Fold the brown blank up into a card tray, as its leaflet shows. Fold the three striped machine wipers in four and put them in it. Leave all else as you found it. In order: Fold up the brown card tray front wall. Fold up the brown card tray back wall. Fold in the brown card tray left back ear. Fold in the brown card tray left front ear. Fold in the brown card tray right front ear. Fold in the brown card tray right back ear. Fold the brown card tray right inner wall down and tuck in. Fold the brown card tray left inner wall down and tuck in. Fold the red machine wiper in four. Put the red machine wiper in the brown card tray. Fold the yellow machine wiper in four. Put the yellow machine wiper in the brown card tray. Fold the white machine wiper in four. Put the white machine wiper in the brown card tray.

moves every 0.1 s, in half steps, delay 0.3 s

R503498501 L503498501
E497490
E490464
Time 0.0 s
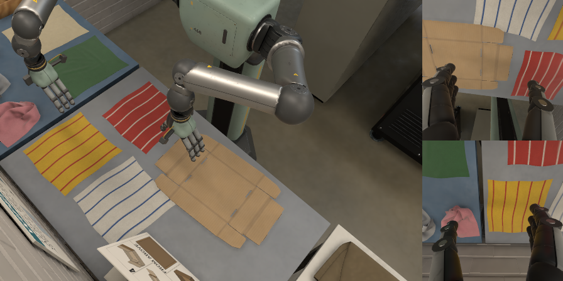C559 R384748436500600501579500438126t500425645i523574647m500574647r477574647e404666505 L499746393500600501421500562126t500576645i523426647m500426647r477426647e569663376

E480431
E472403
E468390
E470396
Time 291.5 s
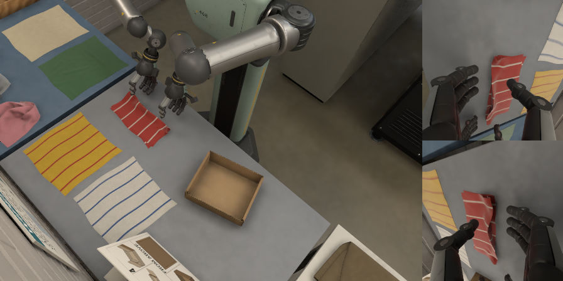C559 R452786476468587463558549565053t500464645i523534647m500535647r477534647e415711557 L485780447476593473439463430054t500536645i523465647m500465647r477465647e508671407

Rt500487500i500512500m500512500r500512500 L501498502t500513500i500488500m500488500r500488500
Rt500487500i500512500m500512500r500512500 Lt500513500i500488500m500488500r500488500
Rt500487500i500512500m500512500r500512500 Lt500514500i500488500m500488500r500488500
Rt500488500i500512500m500512500r500512500 Lt500513500i500488500m500488500r500488500
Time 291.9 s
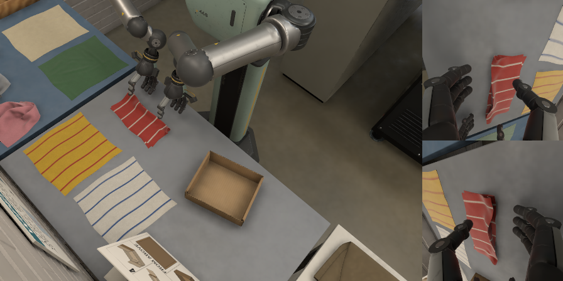C559 R452786476468587463558549565078t500452645i523548647m500547647r477548647e416711557 L485779446477594474438465430079t500549645i523452647m500452647r477452647e508671406

Rt500489500i500512500m500512500r500511500 Lt500512499i500488499m500489499r500488499
Rt500487499i500511500m500510500r500510499 Lt500508500i500492500m500492499
Rt500491500i500508500m500508500r500508500 Lt500505500i500495500m500495499r500495500
Rt500493499r500505499 Lt500504500i500497500m500496500r500496500
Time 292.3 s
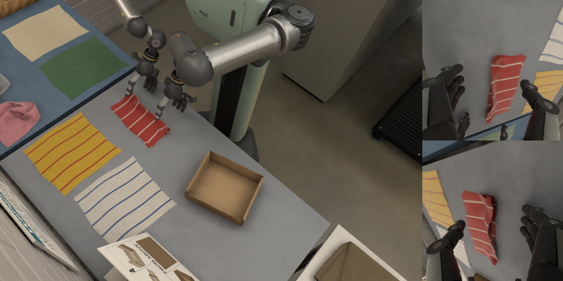C559 R452786476468587463558549565107t500437646i523562647m500562647r477562647e416712557 L485779446477594474438465430109t500564645i523437647m500437647r477437647e508671406

Ri500501500m500502500r500502500 Lt500504500i500497500m500496500r500497500
Lt500504500r500498500
hold
Rm500500499
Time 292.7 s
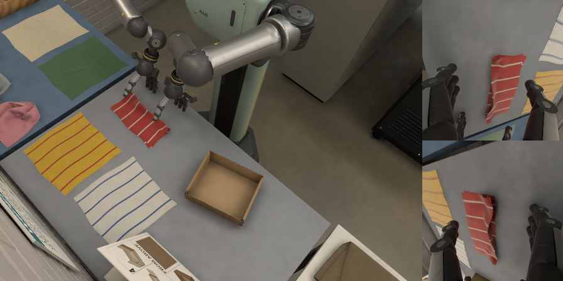C559 R452786476468587463558549565126t500425645i523574647m500574647r477574647e416712557 L485779446477594474438465430125t500572645i523428647m500429647r477428646e508671406

Ri500502499
hold
hold
Ri500504498e502512493
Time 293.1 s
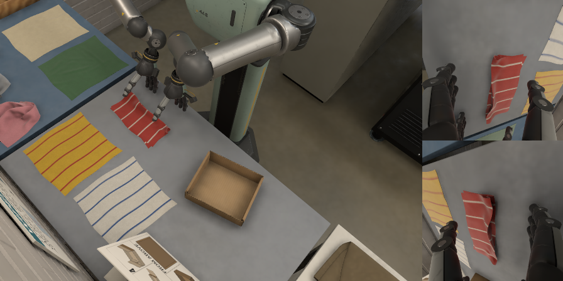C559 R452786476468588464558548565126t500424645i523573647m500573647r477574647e416711557 L485779446477594474438465430126t500576645i523426647m500426647r477426646e508671406

Re506522488
Ri500505498e508524484
Ri500505498e508524484
Re509526483 Lt500499500i500501500m500501500r500501500
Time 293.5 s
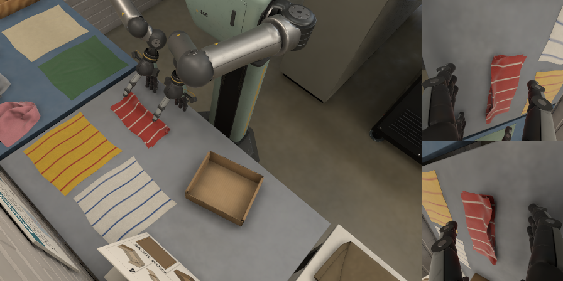C559 R452786476468588464558548566126t500424645i523572647m500574646r477574647e416712557 L485779446477594474438465430126t500576645i523426647m500426647r477426646e508671406

R513498487498500497500i500505498e494516457 Lt500496500i500504500m500504500r500505500
R519500480498500494500e469496422 L502496499502502499500t500493500i500507500m500508500r500508500
R508500481501500494500e458470398 L500496497503504498500t500490500i500510500m500510500r500510500
R484498490506502501500e455454398 L501496494503504498500t500490500i500510500m500510500r500510500
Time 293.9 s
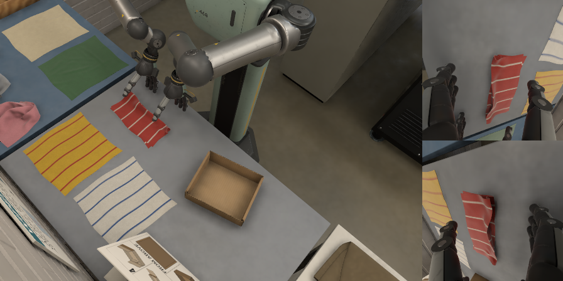C559 R452786476469588464558548566126t500424645i523573647m500574646r477574647e418717555 L485779447477594474438465430126t500575645i523426647m500426647r477426646e508671406

R477494493507502502500i500502500e470458430 L500496497503504498500t500491500i500511500m500510500r500511500
R482494494506502501500i500499501e484470470 L500494500503504498500t500493500i500511500m500511500r500511500
R491496495504502499500i500497502e490482487 L501494502t500494499i500511500m500511500r500511500
R491496489505500496500i500496501e492480493 L500494500500504497500t500494499i500511500m500511500r500511500
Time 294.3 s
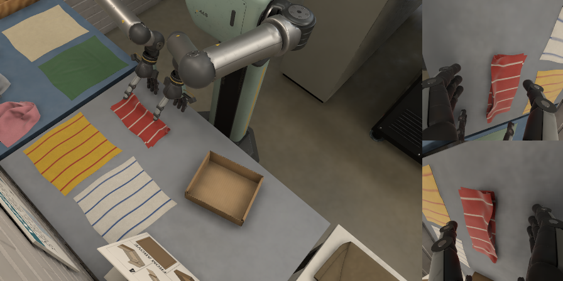C559 R452787473472589465559545567126t500424645i523577645m500574646r477574647e410712536 L485779446478594476436467430111t500566646i523437647m500437647r477437647e510670404

R485494478511500491500e484468487 L498492494505508493500t500493499i500511500m500511500r500512500
R474490470517500486500e480452481 L495490491510514490500t500492500i500511500m500511500r500512500
R467484465519500482500e481444482 L491488489511516489500t500491500i500511500m500511500r500512500
R461478467521500481500e482442484 L493490491511516489500t500490500i500512500m500512500r500512500
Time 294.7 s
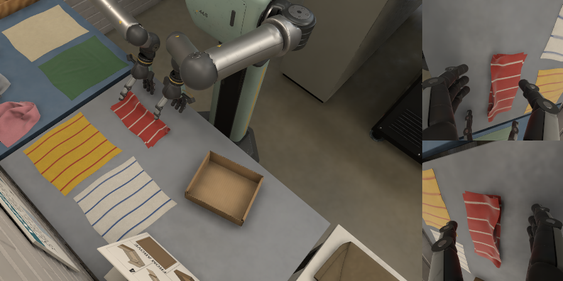C559 R448786472472591469560541568126t500424645i523575646m500574646r477574647e407707532 L484778446479595478434469432091t500558645i523450647m500450647r477450647e511669402

R447466468521500481500e483434485 L491490495511518489500t500490500i500510500m500510500r500505500
R440460469519502482500e485430484 L492492496507522489500t500490500i500505500m500505500r500505500
R441462470513510484500e489434483 L491494495504524492500t500490500i500503500m500504500
R446468474510518490500e492444481 L489496496502526493500t500490500
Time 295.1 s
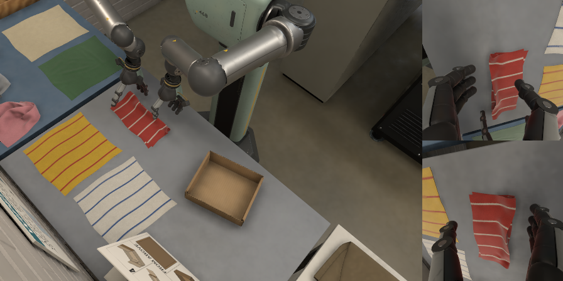C559 R441784465484597482564524572126t500424645i523574646m500574646r477574647e404696527 L482776444485598487424480438069t500549645i523463647m500463647r477464647e517667396

R451474480507526492500e496454482 L491496495502528493500t500499500i500503500
R454476480503532495500e497462490 L489496496503528495500t500494499i500505499m500504499r500505499
R455478482502534496500e499464488 L488496497503528495500t500498500i500501500m500500499r500501500
R458478482502536496500e498468484 L488496497502528493500t500498500
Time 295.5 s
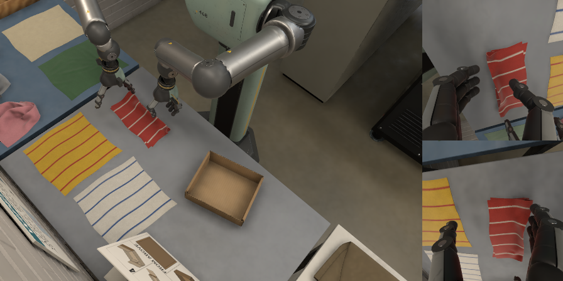C559 R428776459494600494572509569126t500424645i523574646m500574646r477574647e401682524 L480775443490599493413488452052t500539645i523468647m500469647r477469647e519666394

R462480484503536498500 L486498498501530494500t500493499i500502500m500502500r500502500
R462484484503536498500 L484498500501530494500t500497500i500499500m500499501r500499500
R466488483502536496500e500486484 L484496500502530493500
R471490482502536496500e501478479 L486496501502530493500i500498500m500498500
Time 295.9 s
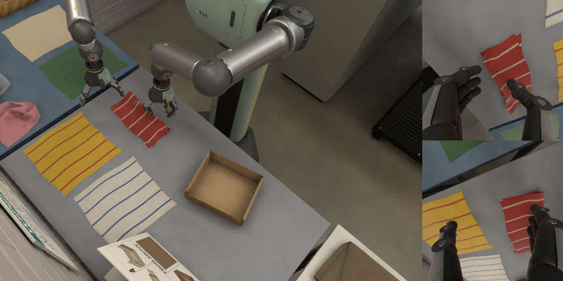C559 R418772455497600497587504549126t500424645i523574646m500574646r477574647e401674522 L477774442494600497405493471048t500535645i523471647m500470646r477471647e519664394

R475490481502536499500e501484479 L486498501502530496500
R476494483502536499500e503490478 L484498502502530496500
R478496485500536500500e504488476 L485498504500530497500
R479494483500536500500e502490480 L484498505500530500500
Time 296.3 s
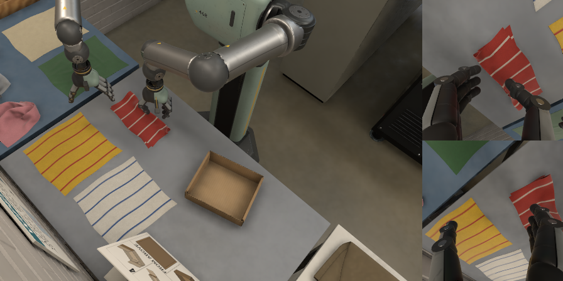C559 R410769451499600499597501524126t500424645i523574646m500574646r477574647e401670518 L473774442498600499400498494045t500532645i523470647m500470647r477470647e516662396

R482494484500534500500 L484500505500528500500
R483496485500534500500 L484502505500528500500
R483496485498534501500 L484502505500528500500
R483496485498532501500 L485502507500528500500
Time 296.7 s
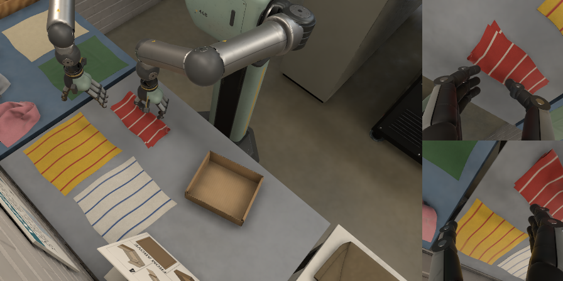C559 R404768447500600500600500496126t500424645i523574646m500574646r477574647e402668515 L469774443500600500401500516046t500532645i523470647m500469646r477470647e514661400

R486496486500532500500 L483500508500528500500
R489496486500532500500 L485502510500526500500
R491498489500530500500 L483502508500524500500
R491498492500528500500e503494485 L483502511500524500500
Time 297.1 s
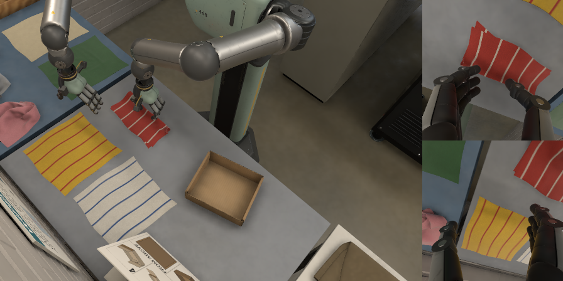C559 R400768444500600499596500472126t500424645i523574646m500574646r477574647e402669512 L465775444500600500407500537046t500532645i523470647m500469646r477470647e511660404

R493496491500526500500e505484481 L485502510500522500500e491508512
R493496491500526500500e504490482 L486502508501522502500e493518508
R495496491500524500500 L488502507501520502500e493514508
R498498494500520500500 L488502507498518501500e491508512
